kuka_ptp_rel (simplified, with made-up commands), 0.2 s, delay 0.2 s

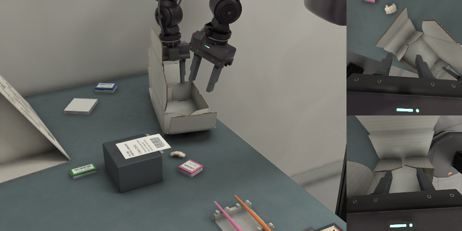R joints 83 45 -105 90 -67 -1 39, 487 -219 78, -1 8 -100, -100 -9 1, 53. L joints 104 22 -116 113 -58 -10 40, 442 24 169, 25 -14 -96, 63 -73 27, 50. Torso joints 795. Base. Camera 650 1084 614, -11 -89 -45, -99 14 -3

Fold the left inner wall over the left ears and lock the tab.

R: PTP_REL {A1 -0.08, A2 -0.06, A3 -0.03, A4 -0.08, A5 0.08, A6 -0.03, A7 -0.02}
R: GRIP(52.3)
L: PTP_REL {A1 -0.83, A2 6.92, A3 -3.36, A4 0.77, A5 4.29, A6 -5.20, A7 -21.38}
